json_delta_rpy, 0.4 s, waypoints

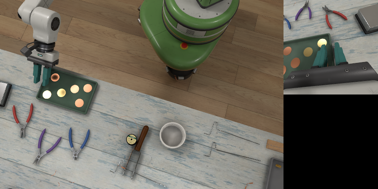R 803 199 33, 54 54 -64, 70 -71 0, 24. Camera 615 653 1007, -12 -24 -96, -89 45 0

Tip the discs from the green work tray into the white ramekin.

{"arm": {"position": {"x": 0.2, "y": -0.3, "z": -9.2}, "rotation": {"roll": 0.0, "pitch": 0.0, "yaw": -0.1}, "grip": 0.00}}
